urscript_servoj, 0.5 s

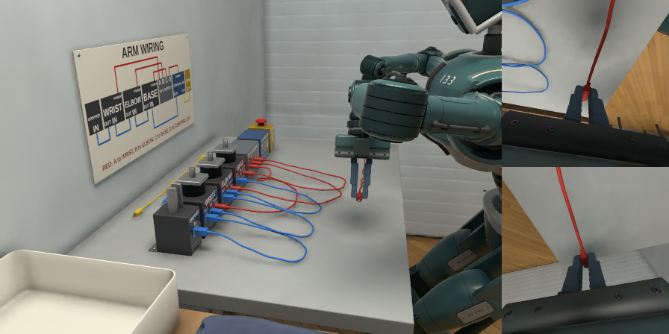R joints 109 83 -103 139 -96 109 -36, 290 -371 105, 0 -35 -94, 100 -1 0, 11. L joints 110 52 -103 139 -82 103 -6, 293 239 105, 0 34 -94, -100 0 0, 12. Torso joints 294. Base. Camera 265 1142 483, 27 -90 -34, -96 -27 -3
servoj([1.9069, 1.4534, -1.7917, 2.4222, -1.6678, 1.9047, -0.6364]) # right
rq_move(229) # right
servoj([1.9119, 0.9101, -1.7983, 2.4177, -1.4286, 1.7947, -0.0976]) # left
rq_move(228) # left
set_torso([0.294])
set_base([0.000, 0.000, 0.0000])

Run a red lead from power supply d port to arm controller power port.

servoj([1.9074, 1.4530, -1.7912, 2.4228, -1.6660, 1.9057, -0.6347]) # right
rq_move(254) # right
servoj([1.9124, 0.9112, -1.7986, 2.4183, -1.4284, 1.7953, -0.0978]) # left
rq_move(255) # left
set_base([0.062, -0.066, -0.0035])
